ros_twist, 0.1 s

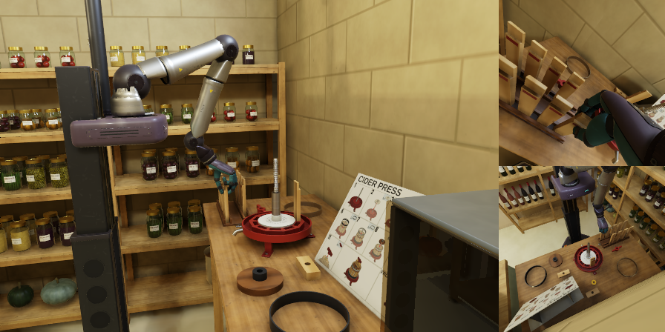R 362 153 138, 0 0 -100, 100 -1 0, 12, tips 15 32 125, 24 59 125, 6 58 126, -10 40 66, -21 39 60. Base. Camera 199 -1204 515, 19 96 -20, 98 -20 -3

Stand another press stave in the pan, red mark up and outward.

twist: {linear: {x: 0.000, y: 0.000, z: 0.000}, angular: {x: 0.00, y: 0.00, z: 0.00}}
gripper: {position: 0.010}
thumb: {thumb_x: 0.000, thumb_y: 0.018, thumb_z: -0.003}
index: {index_x: 0.000, index_y: 0.000, index_z: 0.000}
middle: {middle_x: 0.001, middle_y: -0.011, middle_z: -0.003}
ring: {ring_x: 0.000, ring_y: 0.000, ring_z: 0.000}
little: {little_x: 0.000, little_y: 0.000, little_z: 0.000}
cmd_vel: {linear: {x: 0.000, y: 0.000}, angular: {z: 0.00}}
